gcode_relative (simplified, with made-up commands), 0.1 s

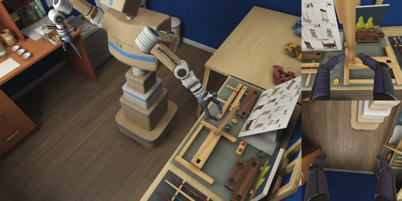R 337 -232 332, 0 0 -100, 0 100 0, 126, tips 0 -74 146, 0 74 147. L 244 686 235, 3 74 -67, 100 -5 -2, 32, tips 0 25 146, 0 -24 146. Base. Camera 871 766 1100, -48 -39 -79, -56 83 -6

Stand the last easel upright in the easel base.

T2 G91 G1 X0.0 Y0.0 Z0.0 A0.0 B0.0 C0.0 S32.8
